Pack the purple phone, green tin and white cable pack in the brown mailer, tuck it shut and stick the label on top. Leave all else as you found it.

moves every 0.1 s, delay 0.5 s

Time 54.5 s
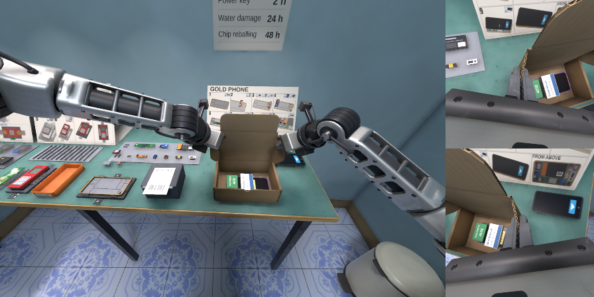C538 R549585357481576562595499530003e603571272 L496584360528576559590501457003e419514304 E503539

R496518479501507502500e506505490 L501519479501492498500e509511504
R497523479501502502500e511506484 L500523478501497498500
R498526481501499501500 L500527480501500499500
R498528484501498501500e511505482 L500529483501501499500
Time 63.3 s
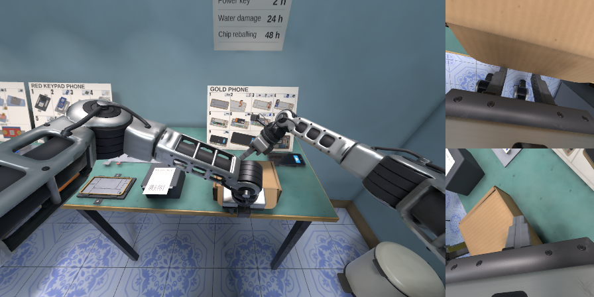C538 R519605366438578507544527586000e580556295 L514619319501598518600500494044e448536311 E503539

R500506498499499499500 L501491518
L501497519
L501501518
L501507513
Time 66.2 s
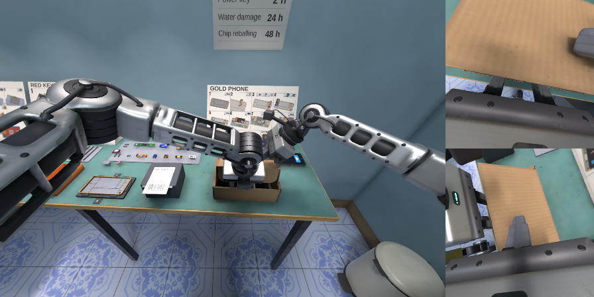C538 R527591346441580510516500599000e602552283 L515607333502596530600500493044e447528311 E503539

R500513498 L474487486505507500500
R500511499 L464491494506513501497
R500510499 L461495501507516502500e458488492
R500508500 L463498505508517502500e458489489
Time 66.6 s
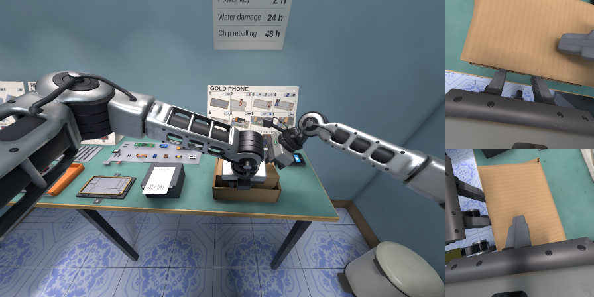C538 R527596344442581510516500599000e603554282 L515602330502595531600500493044e446525310 E503539

R500507500 L465500506509517501500e458495487
R500506501 L466500506509516501500e457498484
R500504501 L468500506509516501500e460500482
L470500506510516501497e459504479
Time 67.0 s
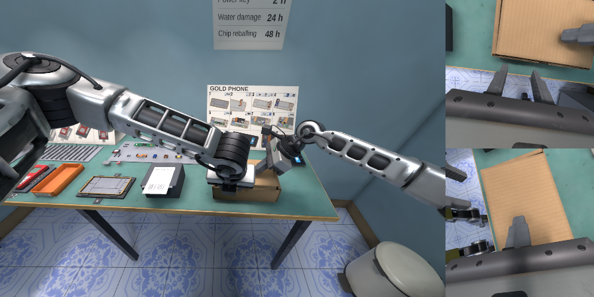C538 R527601343442581509515500599000e603557281 L504596325506592538599501483041e434519309 E503539

L472500506511515501500e456513476
L474500505511515501500e454524471
L475500505511515501500e457526467
L476500504512514501500e460526463
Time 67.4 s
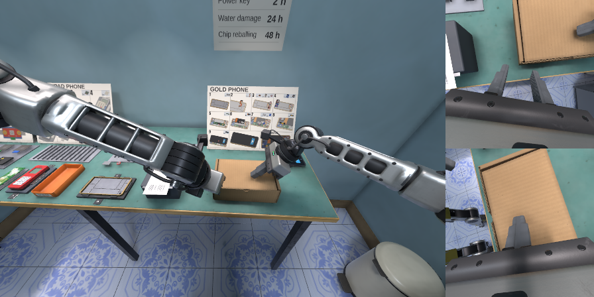C538 R527605343442581509515500599000e603558280 L489596327515587547591506460041e416517303 E503539

L478499503513514501500e465524461
L479499502513514501496e470520460
Re499502500 L480499501513513501500e475518460
L483499499513512501500e480519460
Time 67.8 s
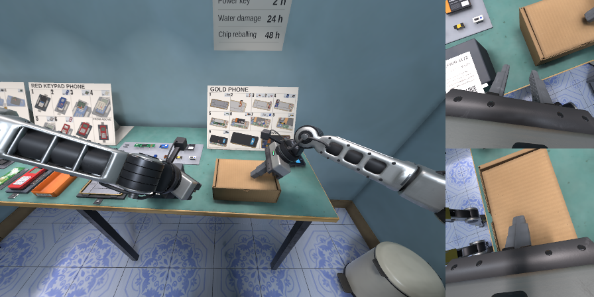C538 R527605343442581509515500599000e603558281 L476596330526579556579516441038e397523293 E503539

L488499499511510501500e485518466
L492500499508507501500e492517475
L493500499506505501500e494515478
L493500499506505501500e496515479
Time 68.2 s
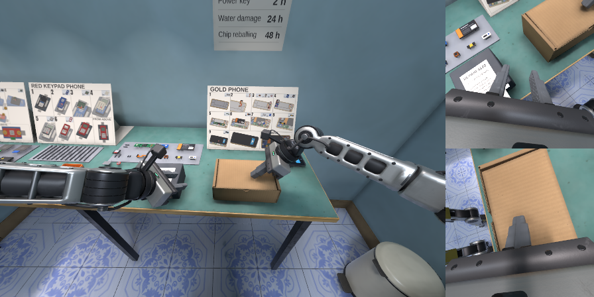C538 R527605343442581509515500599000e603558281 L466596331538568563565529430034e381532277 E503539

L493501499506505501497e496514479
L494500499506504501500e497511482
L495500498505504501500e498509484
L495500498505504501500e499508485
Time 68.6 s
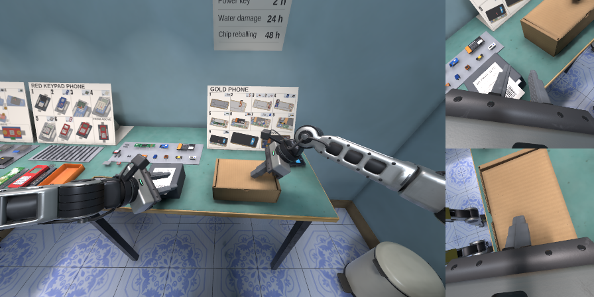C538 R527605343442581509515500599000e603558281 L461595331547558567553542426034e375540262 E503539

L495500498506504501500e499506486
L495500498506505502500e499506486
L494501497507505502500e499507483
L493501497508505502500e500507483
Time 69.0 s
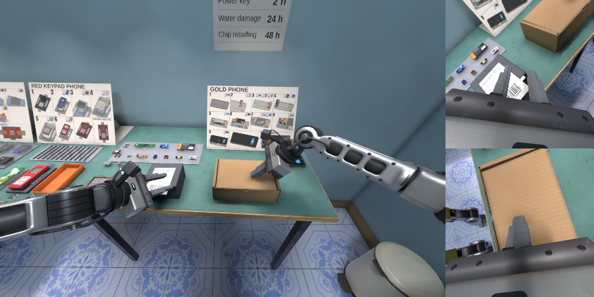C538 R527605343442581509515500599000e603558281 L458595330551553568547550427031e373546254 E503539

L493501496509506502500e500505483
L493502495510507503500e500505482
L491503493513509504500
L490504492515509505500
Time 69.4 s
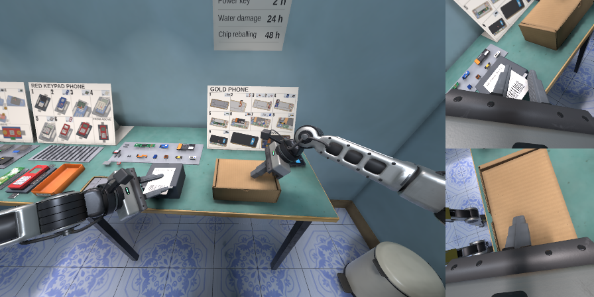C538 R527605343442581509515500599000e603558281 L456595329554548569541557428031e372548247 E503539

L490506491515509506500
L491508492515509506500
L492509492515509507500
L492511493515508507500
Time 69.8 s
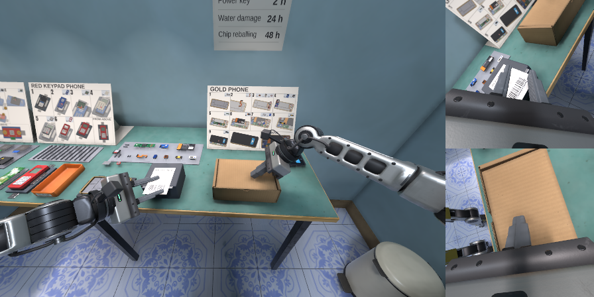C538 R527605343442581509515500599000e603558281 L453595327559540570532568434031e372551240 E503539

L492513494515508508500e500500501
L493512496513507507500e499498505
L495509498510505505500e499499505
L497506499505503503500
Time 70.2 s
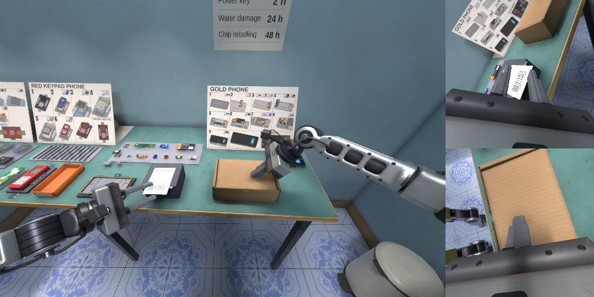C538 R527605343442581509515500599000e603558281 L448598323566530569517583448031e372553232 E503539

hold
L500501500
L500501500500500500500
hold
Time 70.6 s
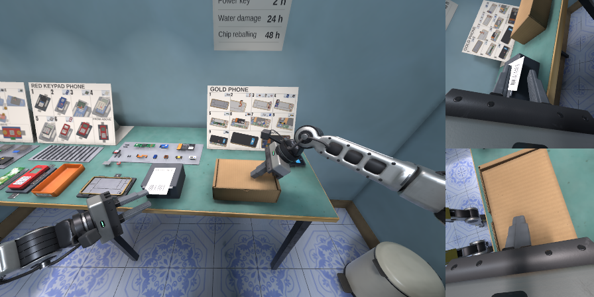C538 R527605343442581509515500599000e603558281 L445603320572522566503594466031e372553232 E503539

R500502500 L500500501500500500497
R501493501 L503501507
R503480503 L507502515500501500496
R512474516 L507502519e502507518
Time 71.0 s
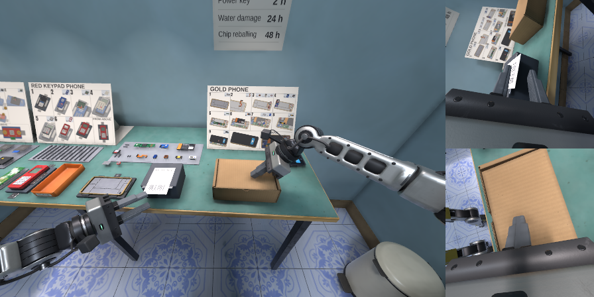C538 R527605343442581509515500599000e603558281 L444604320573521565499596471031e372553233 E503539

R524479530 L504502517500500500476e501503518
R526487532 L502501511
R521491526 L500501506
R513496517500501500500 L499500506
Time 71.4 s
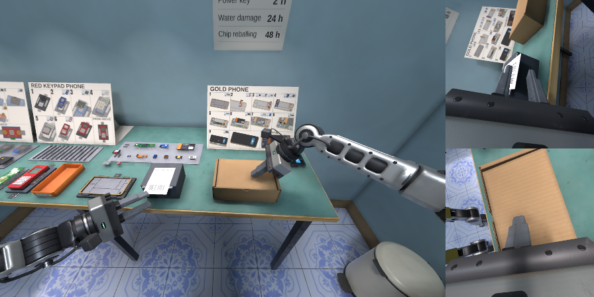C538 R527603343442581509515500599000e603558280 L445604322573521565499596471024e372554233 E503539

R505499508 L499493504498499501500e497488505
L500486504e495482506
R500500500 L501480504e495480507
L500480503
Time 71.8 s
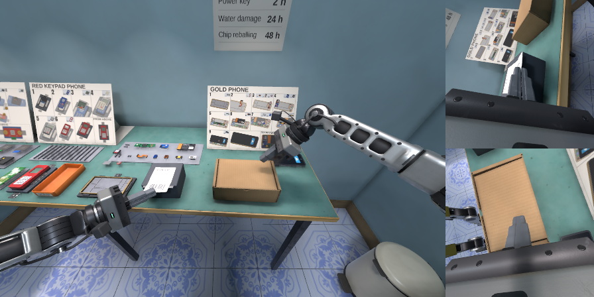C538 R536594354442581509515500599000e601553285 L447603328574519565500596473000e373556240 E503539

L500480503
L500480502
L500480501
L500487500
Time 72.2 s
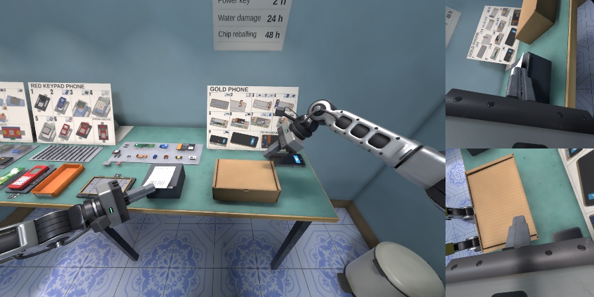C538 R539594357442581509516500599000e600552285 L447599329573520565499596471000e372552241 E503539

L500494500
hold
hold
L513501502
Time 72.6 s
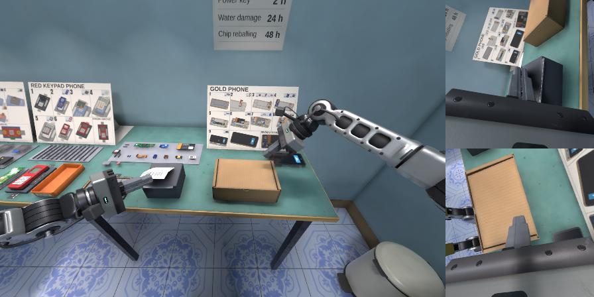C538 R539593357442581510516500599000e600552285 L447590330573521565499596471000e371543243 E503539

L527501504
L539500506
L548500507500501500500
L552499507e520548518
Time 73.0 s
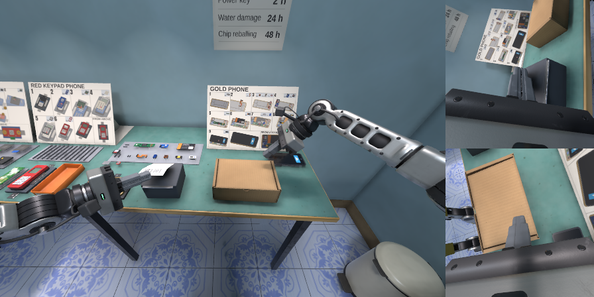C538 R539593357442581510516500599000e600552285 L447588330573521565499596471000e370539244 E503539

L552500506500501500500e529554516
L553501504e536556514
L552500506500501500500e542552516
L552500507e546545518
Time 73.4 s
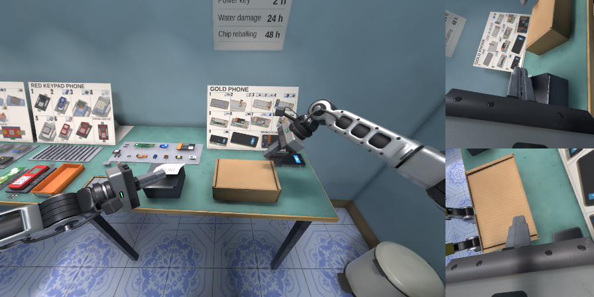C538 R539593357442581510516500599000e600552285 L460588332573520565499596471000e372552244 E503539

R499500500 L552500507499501500500e551542515
R491503501 L551500506e555538512
R481505502 L550501506500501500500e554529512
R475507503 L547505505e552523507
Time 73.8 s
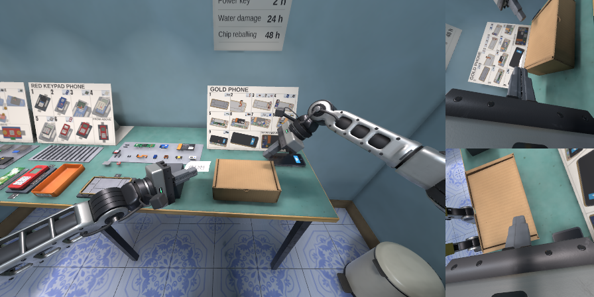C538 R539594357442581510516500599000e600552285 L483588334574520564499596471000e385575252 E503539

R473508503 L541511503500501500500e548519499
R473509502 L526519499e533514489
R474510502 L511524496e518510483
R481513501 L503523495e509507482
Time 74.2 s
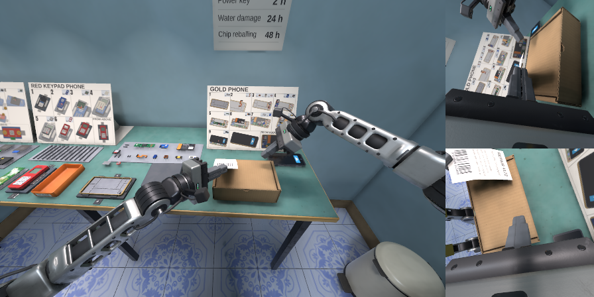C538 R536594357442581510516500599000e599553286 L505588337575520563498596471000e407594258 E503539

R489516501 L501518496e506505485
R495514501 L500510497e503503491
R498510500
hold
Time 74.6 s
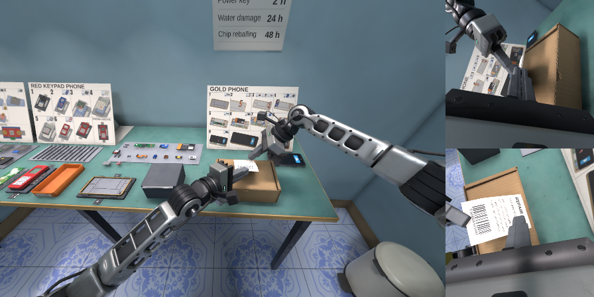C538 R525598358442581509516500599000e592554290 L520594338576521562498596471000e426602258 E503539

R500504500
hold
hold
L500500500500500500513
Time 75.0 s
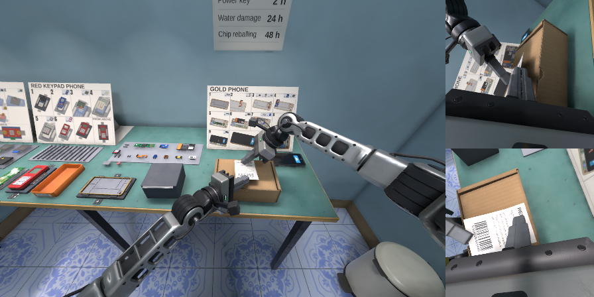C538 R520604359442581509516500599000e588557291 L520601336576520562498596471000e429604252 E503539

hold
hold
hold
L499500498
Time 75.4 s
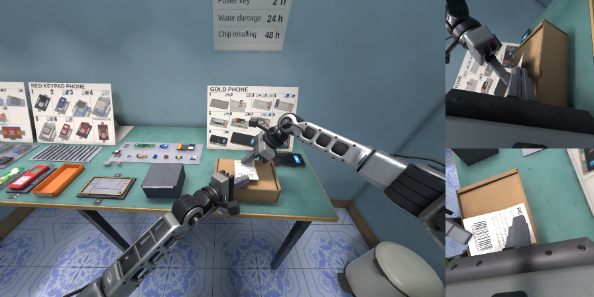C538 R520604359442581510516500599000e588557291 L520600336576520562498596471000e429604252 E503539

L497499487e503503483
L495501476e504505469
L495510475e503505466
L496519481e503503470
